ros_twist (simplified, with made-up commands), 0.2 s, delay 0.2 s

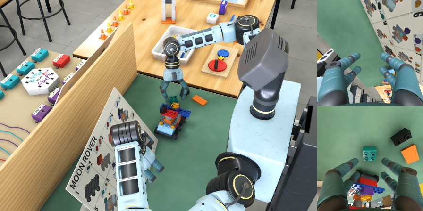R 424 -291 950, -18 29 -94, -86 -51 1, 50, tips 18 -33 131, 19 33 131, -19 33 131, -19 -33 131. L 331 183 1095, -8 -25 -97, 95 -32 1, 43, tips 19 30 131, 19 -29 131, -19 -30 131, -19 30 131. Base. Camera 39 718 1973, 29 -64 -71, -92 -39 -3

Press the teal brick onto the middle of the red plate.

right_twist: {linear: {x: -0.001, y: 0.001, z: -0.008}, angular: {x: 0.00, y: 0.00, z: 0.00}}
right_gripper: {position: 0.033}
right_thumb: {thumb_x: 0.000, thumb_y: 0.021, thumb_z: -0.005}
right_index: {index_x: 0.000, index_y: -0.014, index_z: -0.005}
right_middle: {middle_x: 0.000, middle_y: -0.016, middle_z: -0.005}
right_ring: {ring_x: 0.000, ring_y: 0.016, ring_z: -0.005}
left_twist: {linear: {x: 0.000, y: 0.000, z: 0.000}, angular: {x: 0.00, y: 0.00, z: 0.00}}
left_gripper: {position: 0.043}
left_thumb: {thumb_x: 0.000, thumb_y: 0.000, thumb_z: 0.000}
left_index: {index_x: 0.000, index_y: 0.000, index_z: 0.000}
left_middle: {middle_x: 0.000, middle_y: 0.000, middle_z: 0.000}
left_ring: {ring_x: 0.000, ring_y: 0.000, ring_z: 0.000}
cmd_vel: {linear: {x: 0.000, y: 0.000}, angular: {z: 0.00}}
